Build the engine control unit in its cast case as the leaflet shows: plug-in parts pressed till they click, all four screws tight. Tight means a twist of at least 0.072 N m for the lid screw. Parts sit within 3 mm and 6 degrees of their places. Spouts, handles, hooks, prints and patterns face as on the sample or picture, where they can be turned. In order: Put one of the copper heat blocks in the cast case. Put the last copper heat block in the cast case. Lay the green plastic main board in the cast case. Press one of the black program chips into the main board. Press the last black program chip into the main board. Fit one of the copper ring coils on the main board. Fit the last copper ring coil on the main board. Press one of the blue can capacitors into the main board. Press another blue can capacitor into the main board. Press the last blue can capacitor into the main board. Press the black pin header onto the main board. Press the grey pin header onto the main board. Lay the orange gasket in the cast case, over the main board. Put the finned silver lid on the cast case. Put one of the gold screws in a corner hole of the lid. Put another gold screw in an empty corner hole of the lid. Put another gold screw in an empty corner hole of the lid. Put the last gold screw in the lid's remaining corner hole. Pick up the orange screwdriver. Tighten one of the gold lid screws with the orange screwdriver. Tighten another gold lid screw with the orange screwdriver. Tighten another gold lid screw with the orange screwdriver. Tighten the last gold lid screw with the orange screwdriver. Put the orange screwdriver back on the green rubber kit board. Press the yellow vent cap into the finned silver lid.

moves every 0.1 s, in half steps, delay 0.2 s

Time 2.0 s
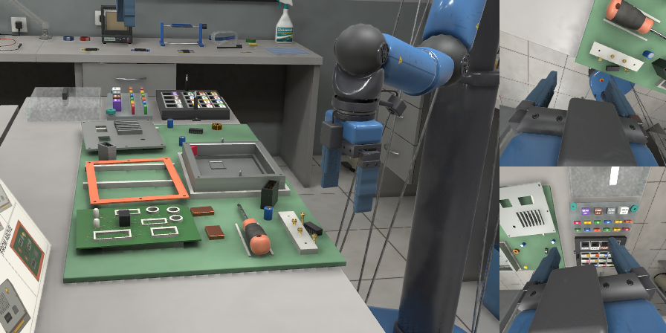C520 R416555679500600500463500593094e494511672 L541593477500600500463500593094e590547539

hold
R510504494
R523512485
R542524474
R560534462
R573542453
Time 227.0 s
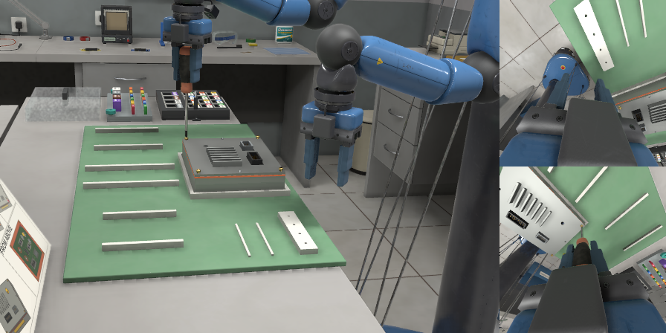C520 R467572585499600501401499516030e538532617 L537596506500600500412500547050e610552535

R501506498500386500500
R500506500502394501500
R500508500500434500500
R500508500500484500500
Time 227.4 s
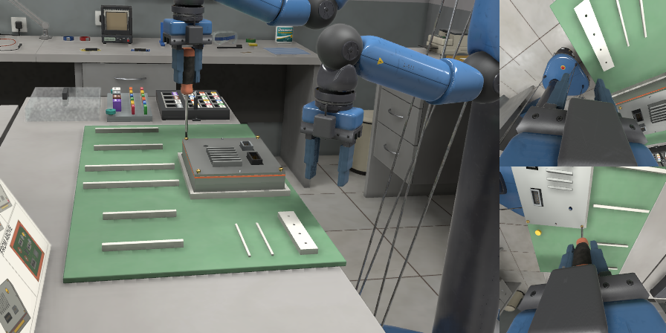C520 R467573585499600500423500437030e538532617 L537596506500600500412500547050e610552535

R499508502500544500500
R499508502500592500500
R498508501500614500500
R499508502500618500500
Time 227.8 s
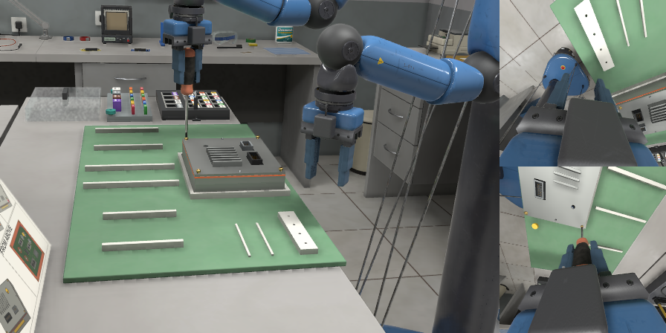C520 R467573585500600500410500457030e538532617 L537596506500600500412500547050e610552535

R499508502499618502500
R499508502499618502500
R499508502500618500500
R499508504500618500500
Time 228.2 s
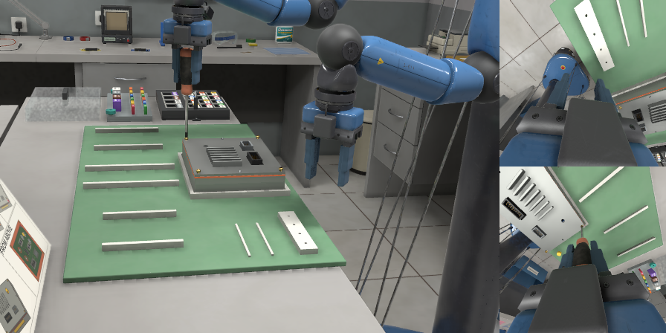C520 R467573585500600501409499542030e538532617 L537596506500600500412500547050e610552535

R499508502499618502500
R501508502499620502500
R501508502499620502500
R501508502499618502500
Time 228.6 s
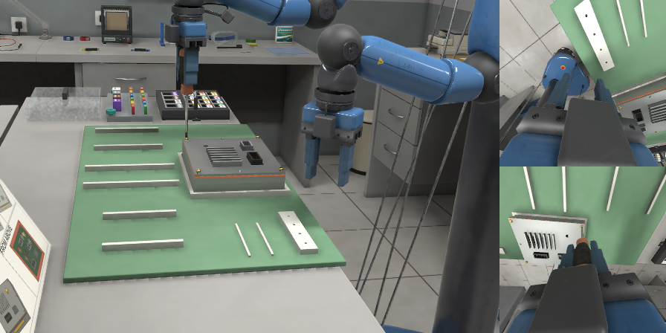C520 R467573586500600501475499597030e538532618 L537596506500600500412500547050e610552535

R499508502500618500500
R500508500500618500500
R500508500499618502500
R502508501499618502500
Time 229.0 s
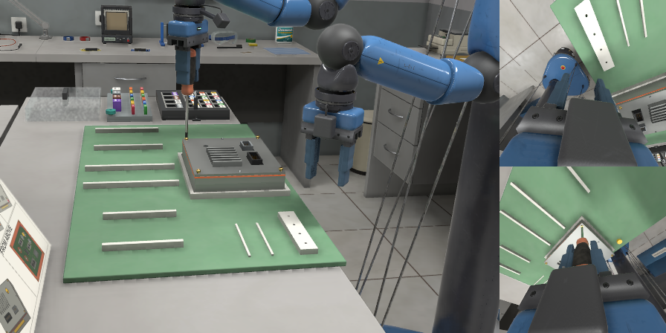C520 R467573586500600500558500581030e538533618 L537596506500600500412500547050e610552535

R500508500499618502500
R500508500500618500500
R500508500500618500500
R500508500500618500500
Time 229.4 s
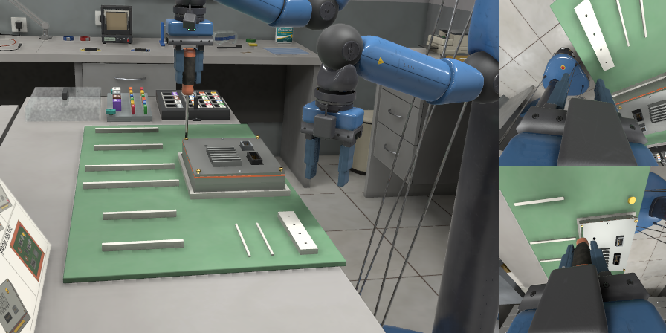C520 R468573585500600500600500496030e538533618 L537596506500600500412500547050e610552535

R500508500500618500500
R500510500500610500500
R500508500502570501500
R500508500502526501500
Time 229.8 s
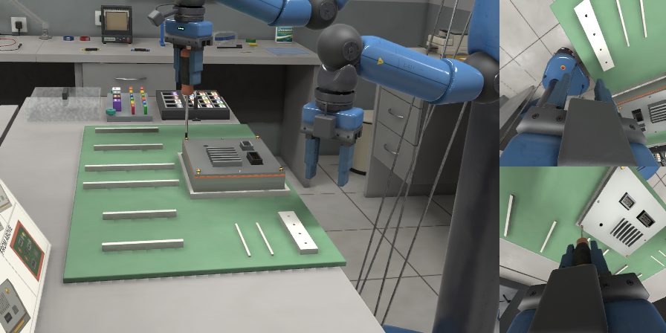C520 R468573585500600500571500429030e538533618 L537596506500600500412500547050e610552535

hold
hold
R499500502500498500500
R499494502500488500500
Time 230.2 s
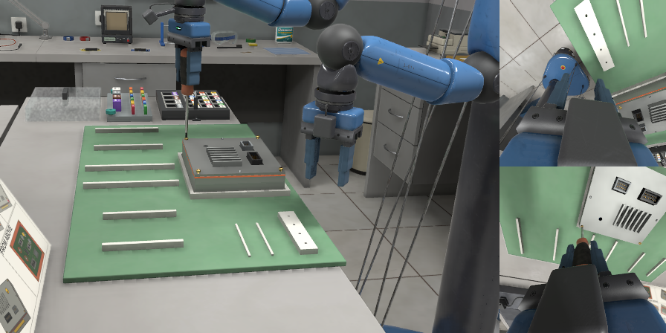C520 R468573585500600501563501422030e538533617 L537596506500600500412500547050e610552535

R499492502500448500500
R501494502502406501500
R504496501502390501500
R502498501500386500500
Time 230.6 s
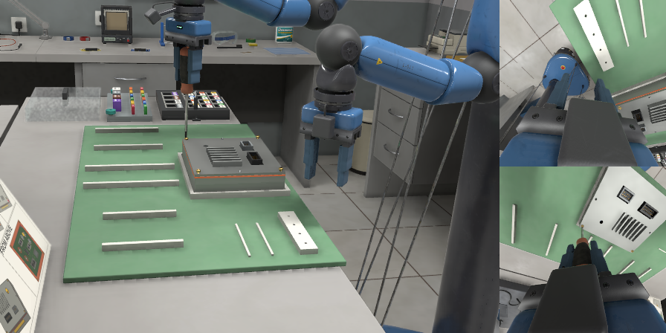C520 R467572585499600501588501452030e538533618 L537596506500600500412500547050e610552535

R499500502501386498500
R499500502501386498500
R499498502500386500500
R499498502500386500500
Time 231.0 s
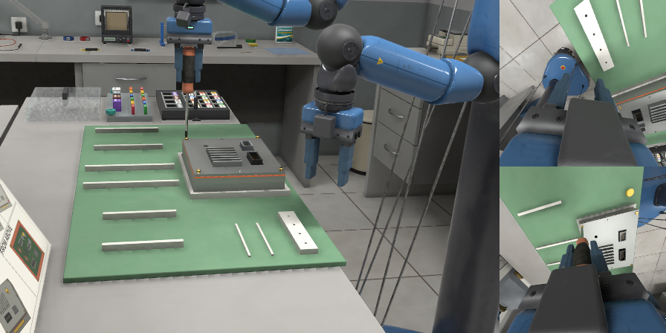C520 R468572586500600501593500536030e538533618 L537596506500600500412500547050e610552535

R499500502501386498500
R500500500501386498500
R500498500500384500500
R498498499500384500500
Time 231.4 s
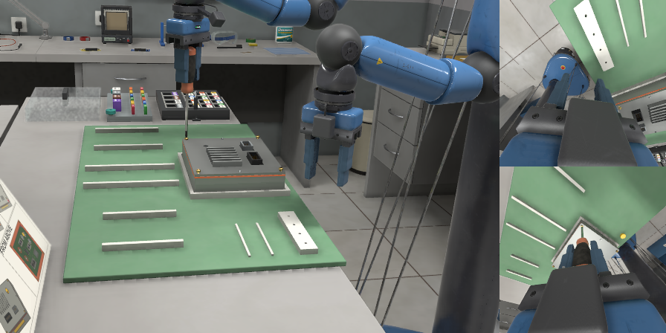C520 R467572586500600500533500594030e538533618 L537596506500600500412500547050e610552535

R498498499502386501500
R498498499502386501500
R499498498500384500500
R501500498500386500500
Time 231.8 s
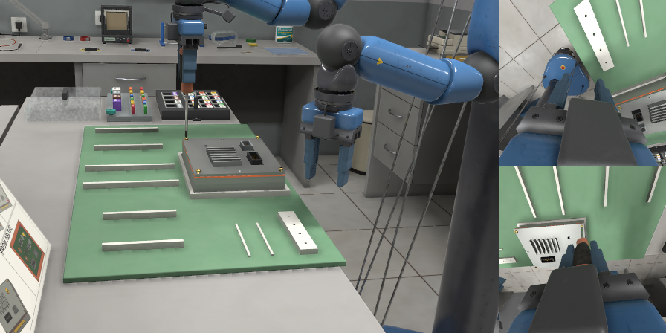C520 R467572586500600501440499580030e538532618 L537596506500600500412500547050e610552535

R500500500500386500500
R500502500500384500500
R501504498500384500500
R501506498502386501500
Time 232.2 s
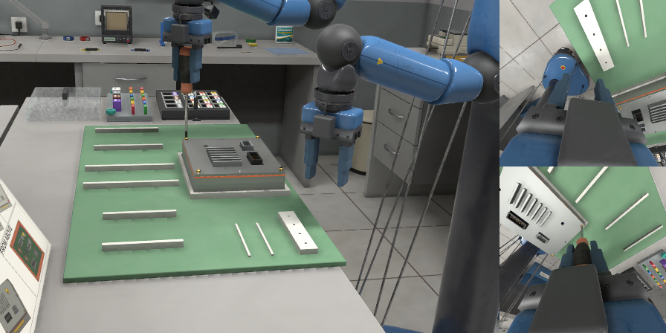C520 R467572586499600500401499516030e538532618 L537596506500600500412500547050e610552535

R501506498502386501500
R500508500502394501500
R500510500500434500500
R499508502500484500500
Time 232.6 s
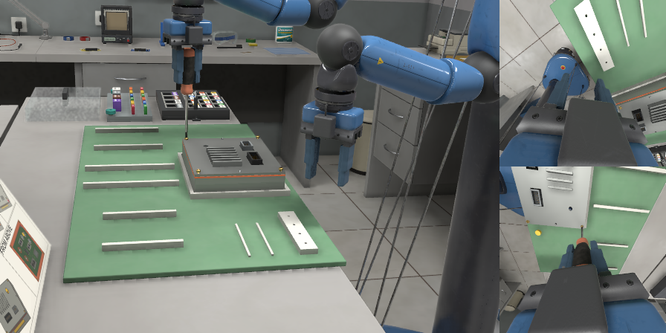C520 R467573585500600501427500432030e538532617 L537596506500600500412500547050e610552535

R499508502500544500500
R499508502500594500500
R499508502500614500500
R499508502499616502500
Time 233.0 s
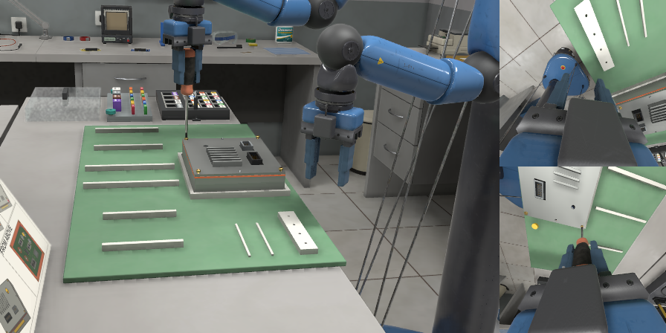C520 R467573585500600500409500458030e538532617 L537596506500600500412500547050e610552535

R499510504499618502500
R499510504500620500500
R499510504500620500500
R499510502500618500500
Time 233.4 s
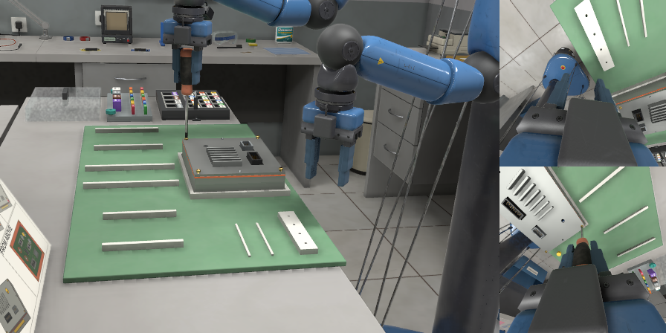C520 R467573585500600500415499552030e538532618 L537596506500600500412500547050e610552535

R499510502500618500500
R501510502499618502500
R501510502499618502500
R501510502500618500500
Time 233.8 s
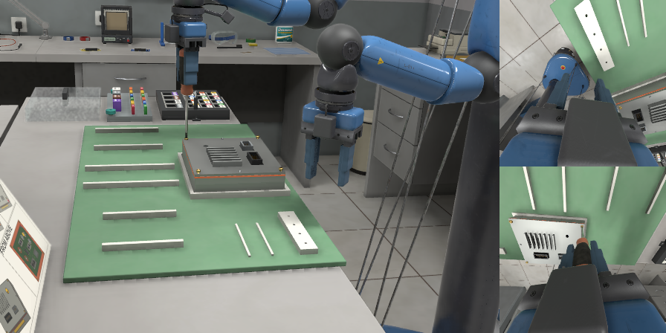C520 R467573586500600500475500597030e538532618 L537596506500600500412500547050e610552535

R499510502500618500500
R502510501500618500500
R502510501499618502500
R502510501499618502500
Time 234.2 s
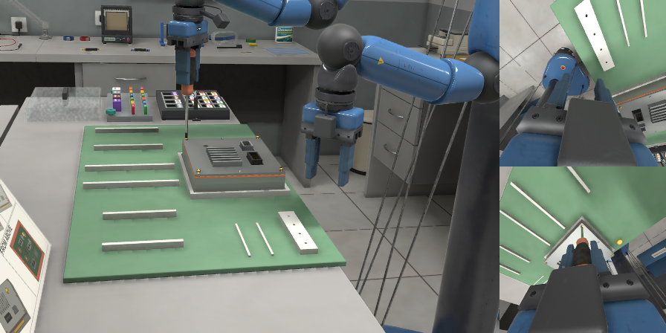C520 R467573586500600500558500581030e538533618 L537596506500600500412500547050e610552535

R500510500500620500500
R500510500500620500500
R500510500500618500500
R500510500500618500500
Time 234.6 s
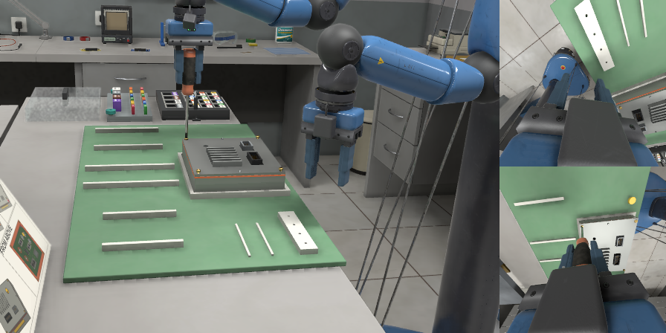C520 R468573585500600500600500507030e538533618 L537596506500600500412500547050e610552535

R500510500500618500500
R500510500499610502500
R500510500500570500500
R500510500500526500500
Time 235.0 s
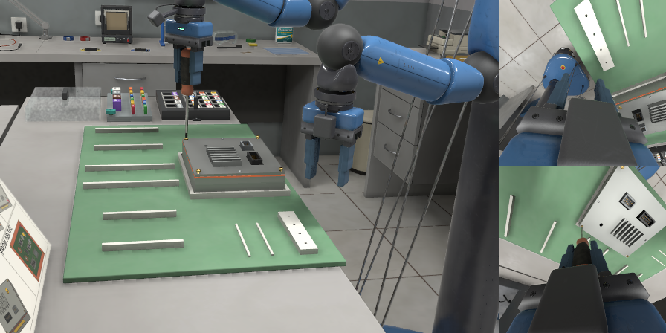C520 R468573585499600500566500425030e538533618 L537596506500600500412500547050e610552535

hold
hold
R499502502500498500500
R499496502500488500500
R499494502502448501500
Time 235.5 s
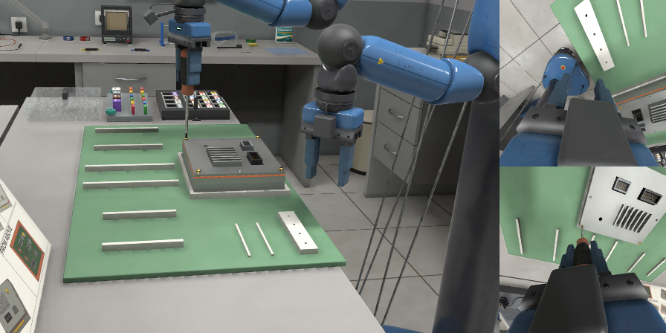C520 R468573585499600500563500423030e538533618 L537596506500600500412500547050e610552535

R501494502502406501500
R501494502502390501500
R501498502500386500500
R499500502500386500500
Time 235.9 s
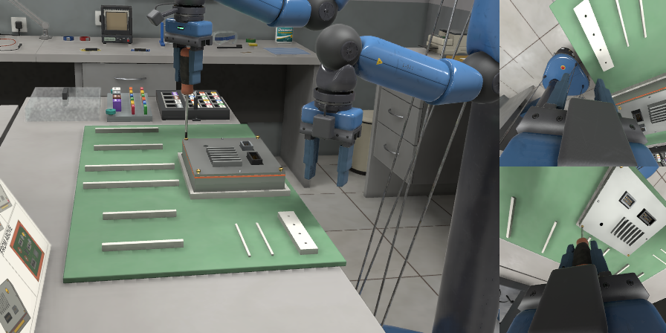C520 R468572585499600501596501471030e539533618 L537596506500600500412500547050e610552535

R499500502501386498500
R500498500501386498500
R500498500500384500500
R499500502500384500500
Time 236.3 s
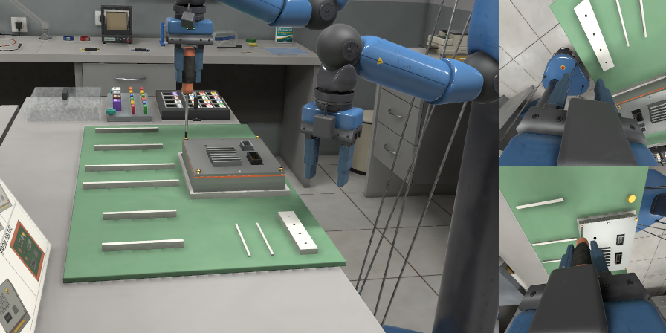C520 R468572586500600500589500545030e538533618 L537596506500600500412500547050e610552535

R499500502502386501500
R500498500502386501500
R498498499501386498500
R498500499501386498500
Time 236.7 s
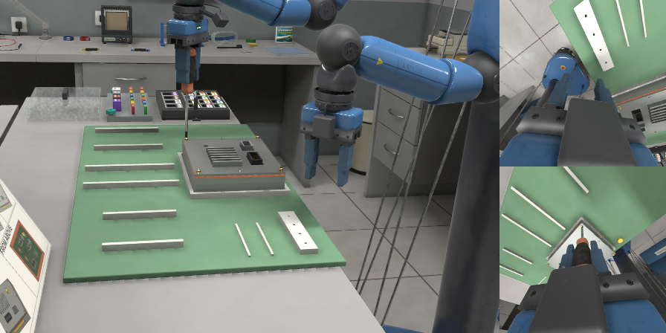C520 R467572586499600501522500597030e538533618 L537596506500600500412500547050e610552535

R498500499500386500500
R501498498500384500500
R501498498500384500500
R501500498500386500500
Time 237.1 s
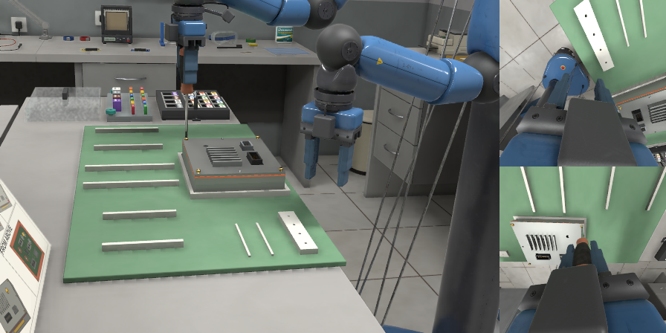C520 R467572586500600500440500580030e538532618 L537596506500600500412500547050e610552535

R501502498502386501500
R501504498502386501500
R501504498500386500500
R500506500500386500500
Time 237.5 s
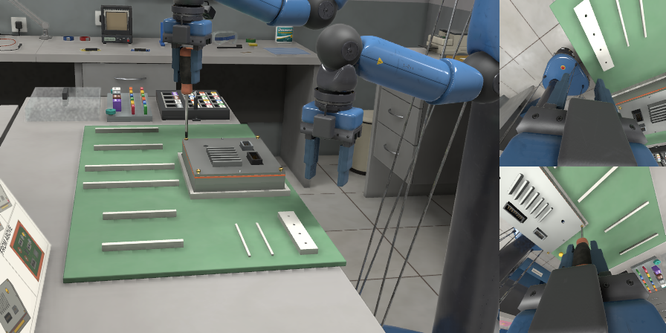C520 R467573585499600501400500494030e538532617 L537596506500600500412500547050e610552535

R500508500500392500500
R500512500500434500500
R500510500500484500500
R499510502500542500500
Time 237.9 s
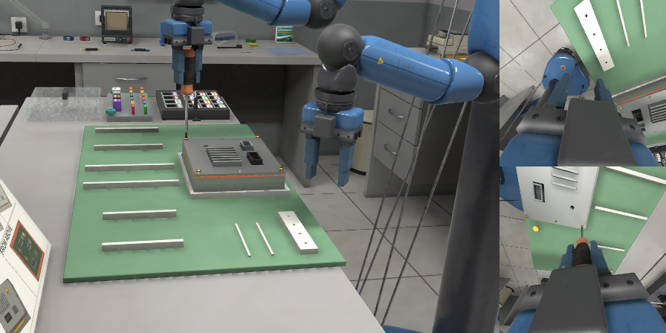C520 R467573585500600500427500432030e538532617 L537596506500600500412500547050e610552535

R499512502500586500500
R499512502500606500500
R499512502500610500500
R499512504500610500500
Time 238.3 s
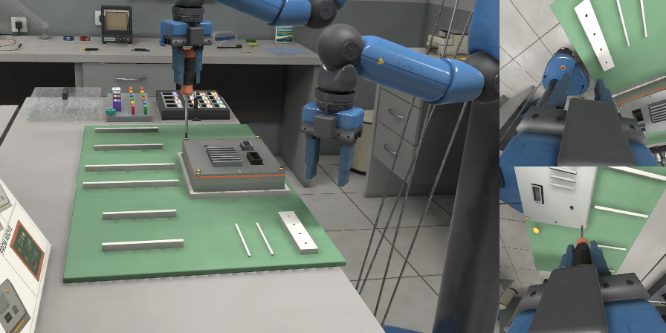C520 R467573585499600500403500474030e538532617 L537596506500600500412500547050e610552535

R499512504500610500500
R499512502500610500500
R499512502500610500500
R499512502500610500500
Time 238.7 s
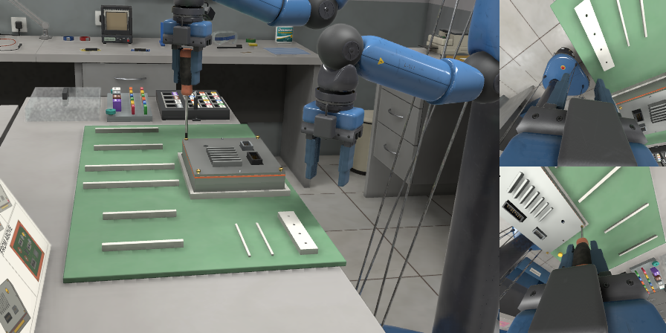C520 R467573585500600500410500544030e538532618 L537596506500600500412500547050e610552535

R501512502500612500500
R501512502499612502500
R501512502499610502500
R501512502500610500500
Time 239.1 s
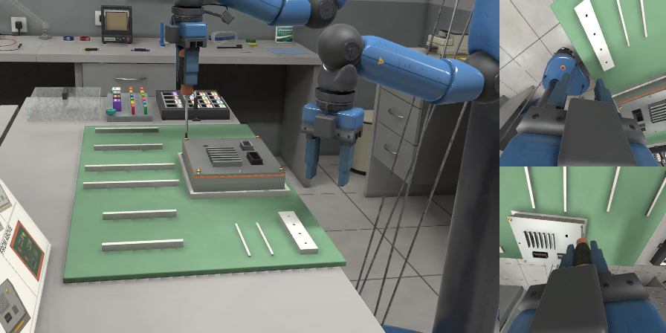C520 R467573586500600500471500596030e538533618 L537596506500600500412500547050e610552535

R499512502500610500500
R499512502500612500500
R502512501500614500500
R502512501499614502500
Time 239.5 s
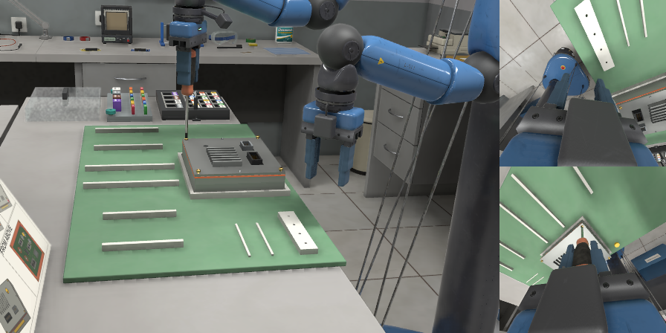C520 R467573586500600500549500587030e538533618 L537596506500600500412500547050e610552535

R502512501500612500500
R500512500500614500500
R500512500500608500500
R501512502500570500500
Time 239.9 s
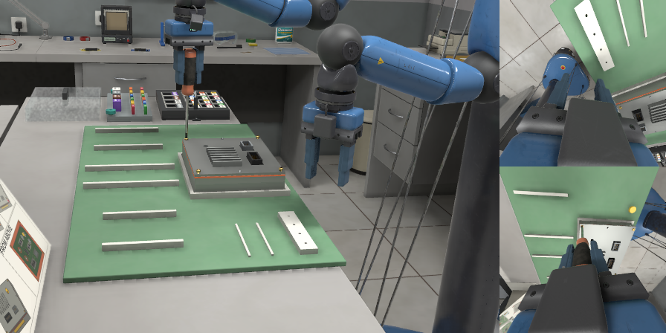C520 R468573585499600500597501525030e538533618 L537596506500600500412500547050e610552535

R501512502500530500500
hold
hold
R499510502501502498500
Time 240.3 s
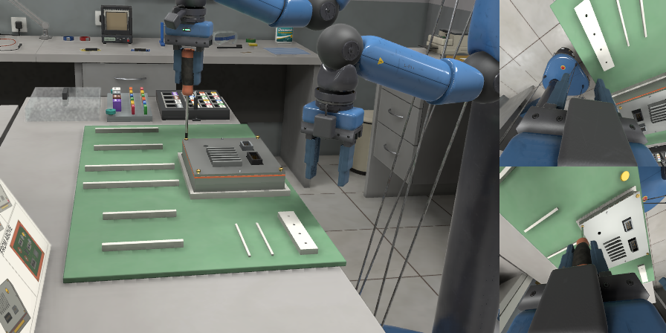C520 R468573585499600501599501487030e539533618 L537596506500600500412500547050e610552535

R498506501501498498500
R499502502501496498500
R499496502500496500500
R499482502
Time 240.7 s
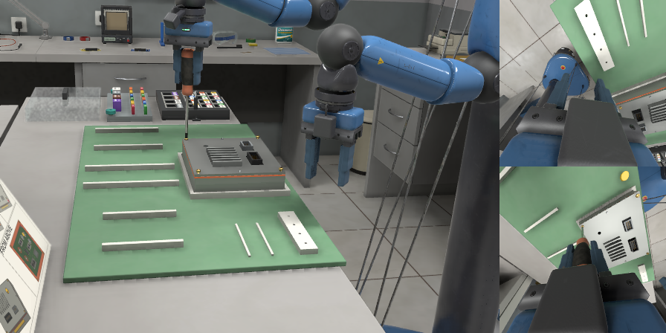C520 R467573585500600500599500488030e538533618 L537596506500600500412500547050e610552535

R502470501
R502478501500500500500
hold
R500498500
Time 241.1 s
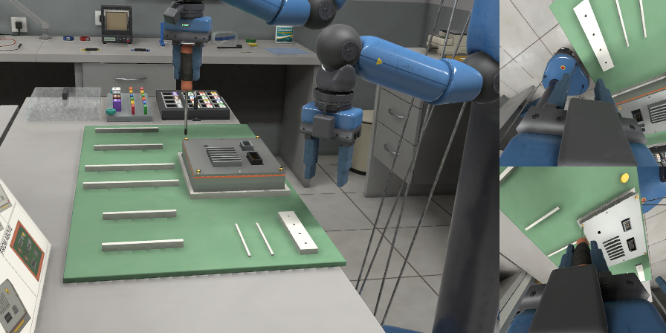C520 R467569586499600500599501490030e538532617 L537596506500600500412500547050e610552535

hold
R501500498500496500500
R502500492500478500500
R504498485500456500500
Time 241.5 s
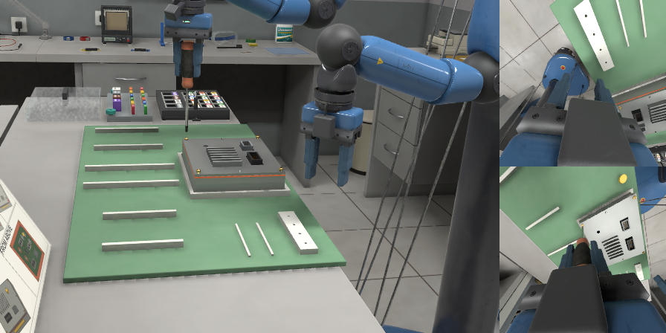C520 R467569586500600500600500490030e538532617 L537596506500600500412500547050e610552535

R506498477500430500500
R510498472500408500500
R511500466500396500500
R510500463500392500500
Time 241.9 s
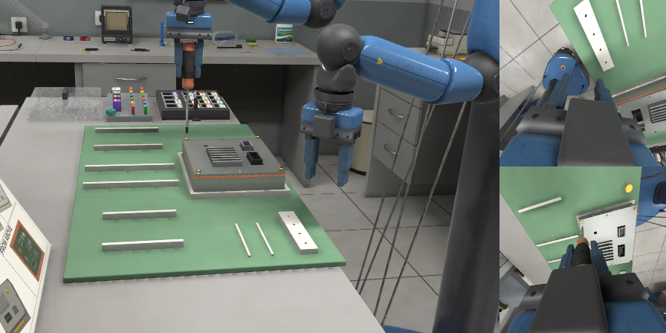C520 R469569581499600500591500541030e538531615 L537596506500600500412500547050e610552535

R509500465500392500500
R509498465500390500500
R509498465502390501500
R509498465502390501500
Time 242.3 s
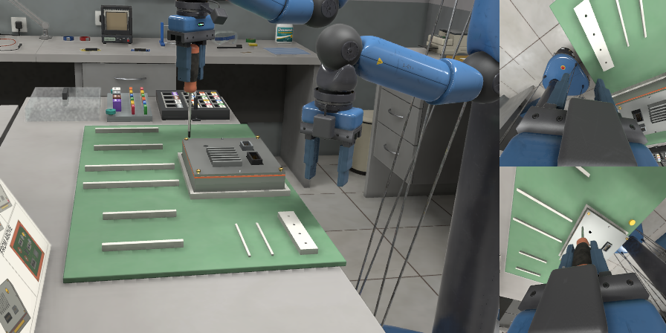C520 R470569574499600500542500591030e538530612 L537596506500600500412500547050e610552535

R511500466501392498500
R511500466501392498500
R509498465500390500500
R509498465500390500500
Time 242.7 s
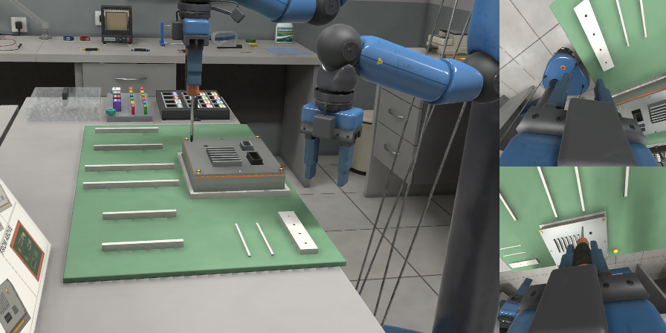C520 R473569565500600501451499587030e538528607 L537596506500600500412500547050e610552535

R510498463500390500500
R509500465500392500500
R509500465500392500500
R509498465500390500500
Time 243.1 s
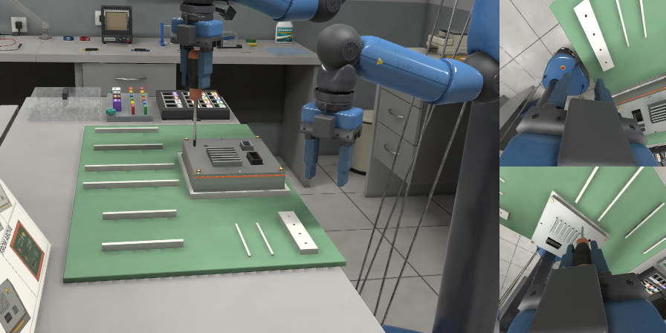C520 R475569558500600500405500532030e538526603 L537596506500600500412500547050e610552535

R511498466500390500500
R511500466500390500500
R509498465500390500500
R510498463500390500500
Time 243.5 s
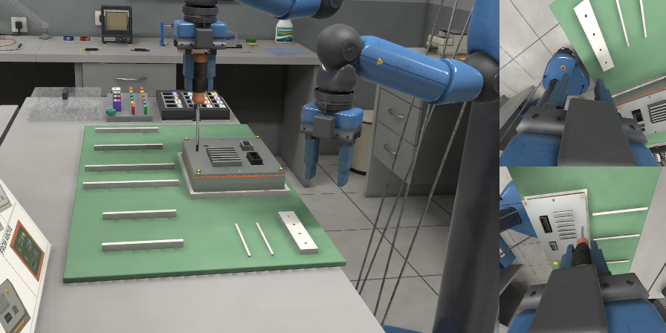C520 R477569550500600500412500452030e538524599 L537596506500600500412500547050e610552535

R509500465500390500500
R509498465500392500500
R511498466500394500500
R511498468500400500500
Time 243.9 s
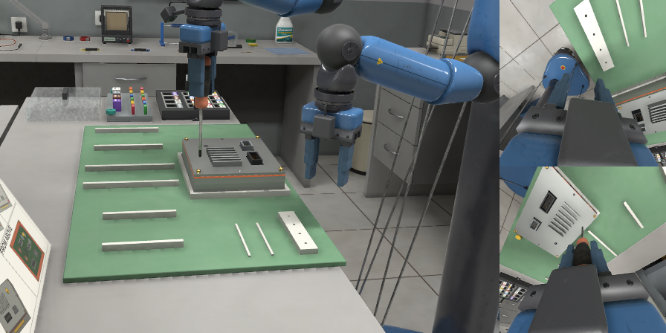C520 R479569542500600500477500403030e538520594 L537596506500600500412500547050e610552535

R507500475500420500500
R505500483500444500500
R503498490500470500500
R501498498500490500500
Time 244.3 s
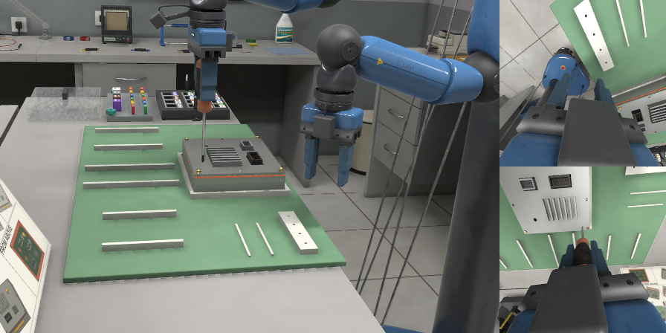C520 R481570536500600501542501409030e538517591 L537596506500600500412500547050e610552535

hold
hold
hold
hold
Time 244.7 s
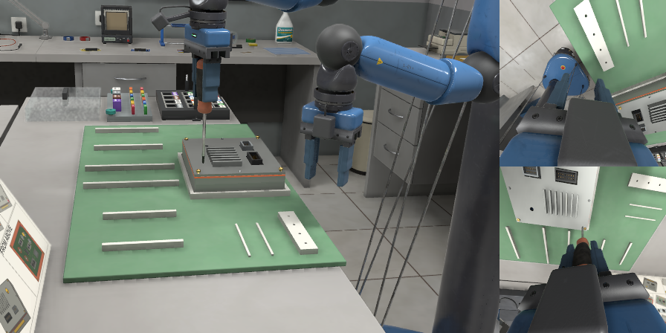C520 R481569535500600501550501414030e538517591 L537596506500600500412500547050e610552535

hold
R497502495
R492502490498498499500
R491502487
R490502489
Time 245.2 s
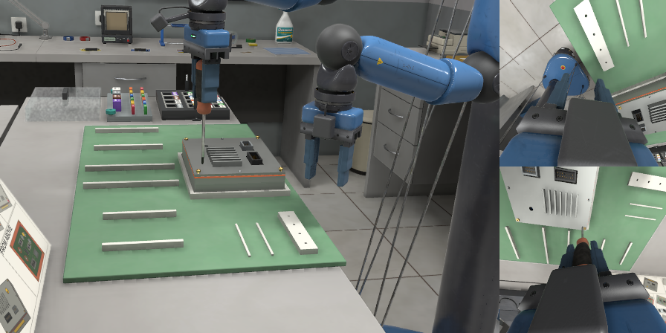C520 R480570534500600500551500414030e537515590 L537596506500600500412500547050e610552535

R496502493
R499500498
R500504500
R500508500
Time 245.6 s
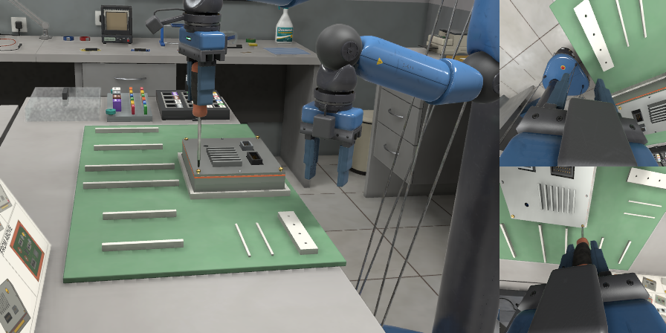C520 R479571533500600500551500414030e536513589 L537596506500600500412500547050e610552535

R500510500
R500510500500508500500
R500506500500546500500
R500506500500586500500
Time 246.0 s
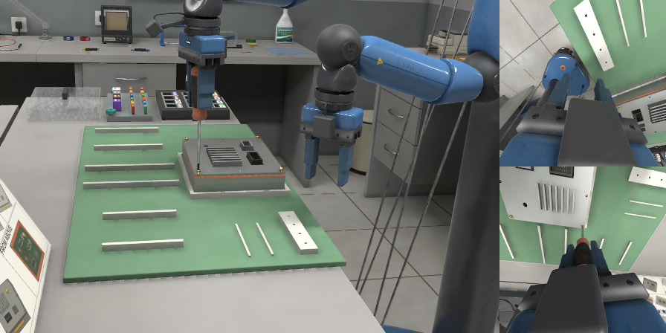C520 R478572533500600500545500411030e536512588 L537596506500600500412500547050e610552535

R500506500500606500500
R499504502500610500500
R501504502500610500500
R502504501500608500500
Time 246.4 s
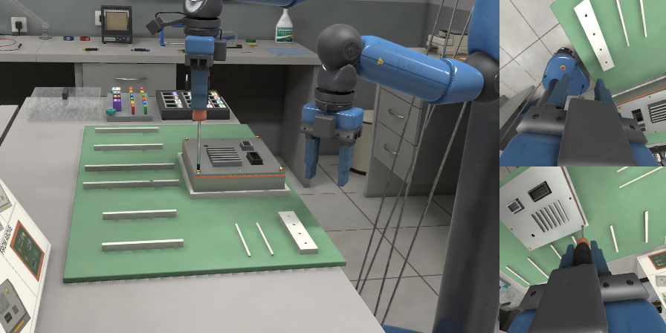C520 R478573533500600500468500405030e536512588 L537596506500600500412500547050e610552535

R502504501500608500500
R500504500500610500500
R500504500500610500500
R500504500500610500500
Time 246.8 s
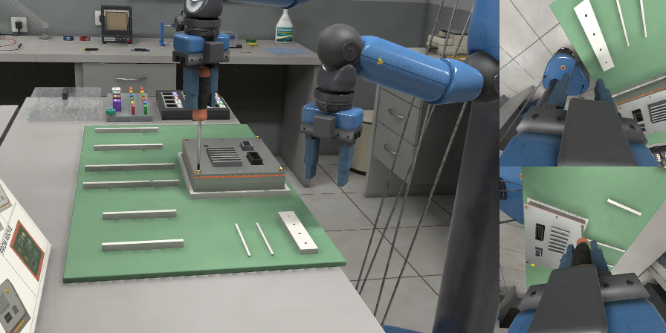C520 R479573533500600500413500450030e536512589 L537596506500600500412500547050e610552535

R502504501500608500500
R502504501498608499500
R499504502498610499500
R500504500499610498500
